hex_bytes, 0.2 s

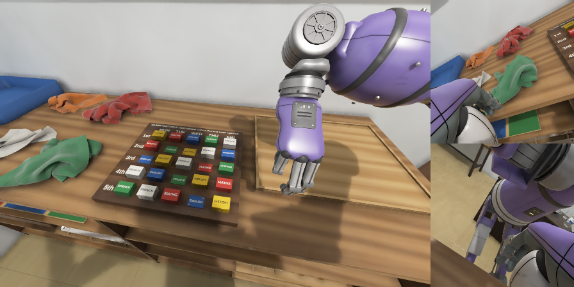R 141 250 177, 0 100 0, -18 0 -98, 50, tips 15 14 125, 24 80 126, 6 79 125, -10 40 66. L -499 216 17, 0 100 0, 18 0 -98, 96, tips 15 12 123, 21 -106 124, 4 -106 125, -13 -107 122. Base. Head -10 44. Camera 1209, 0 70 72, 100 0 0

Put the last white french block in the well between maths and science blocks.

done
